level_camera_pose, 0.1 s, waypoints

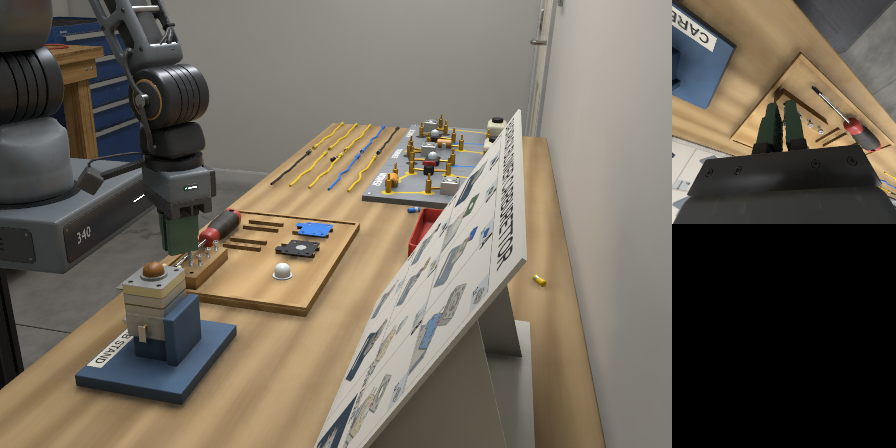R -198 325 773, -1 100 0, -58 0 82, 8. Base. Camera 1221, 0 36 93, 100 -1 0
R451581443499600500442500582008 B500500500

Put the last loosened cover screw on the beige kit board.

R450584443499600500442500582007
